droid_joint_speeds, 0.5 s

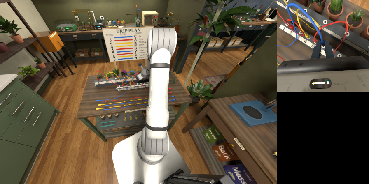R joints 29 33 113 78 27 -118, 621 -195 118, 59 18 -79, 32 -95 2, 12. Torso joints 551. Base. Head -26 49. Camera -6 115 719, 59 -29 -75, -45 -90 0

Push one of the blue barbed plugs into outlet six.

[0.01, 0.07, 0.01, 0.23, 0.03, -0.21, 1.00, 0.000, 0.000, 0.000, 0.000, 0.00, 0.00]
